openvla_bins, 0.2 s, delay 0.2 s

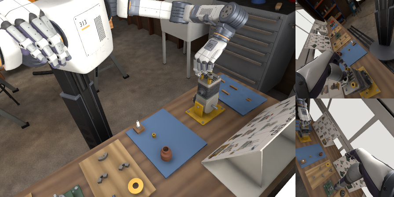R -220 -96 402, 11 74 66, 91 20 -37, 96, tips 15 -12 123, 21 106 124, 4 106 125, -13 107 122, -28 104 102. L 214 -99 750, 10 74 67, 84 -42 34, 3, tips 16 -34 124, 16 -59 125, 7 -45 63, -10 -42 56, -22 -42 51. Base. Camera 668, -10 -74 -67

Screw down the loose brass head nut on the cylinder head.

128 128 128 128 128 128 255 128 128 128 128 128 128 128 128 128 128 128 128 128 128 128 127 127 128 118 68 74 17 128 128 128 127 129 128 128 128 128 128 128 128 128 128 128 128 128 128
